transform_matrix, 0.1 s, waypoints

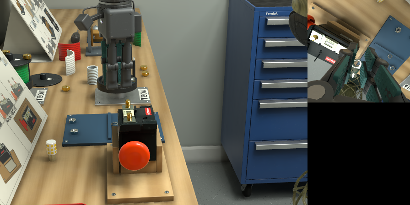R 772 -83 177, 0 0 -100, -18 -98 0, 18. Camera 1191 810 525, -46 -81 -38, -87 49 0
matrix: 0.985 -0.175 0.000 0.772 -0.175 -0.985 0.002 -0.083 -0.001 -0.002 -1.000 0.177; gripper: 0.018

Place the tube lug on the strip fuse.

matrix: 0.913 -0.408 0.002 0.776 -0.408 -0.913 0.002 -0.052 0.001 -0.003 -1.000 0.171; gripper: 0.000
